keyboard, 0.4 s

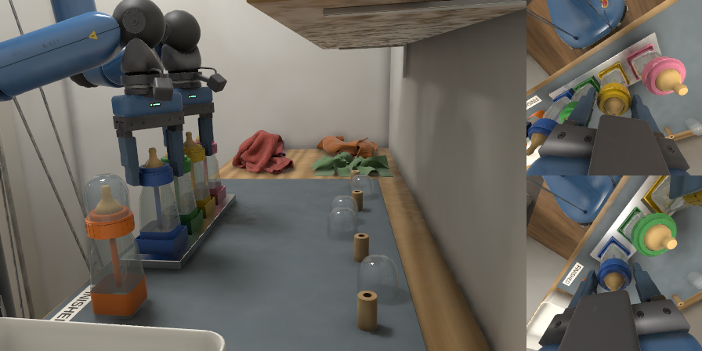R -178 155 680, 0 100 0, 77 0 64, 65. L -149 155 845, 0 100 0, 77 0 64, 64. Base. Camera 306, -1 24 97, 100 5 0

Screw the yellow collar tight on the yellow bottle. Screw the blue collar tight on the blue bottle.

R> r1 x12 L> x12
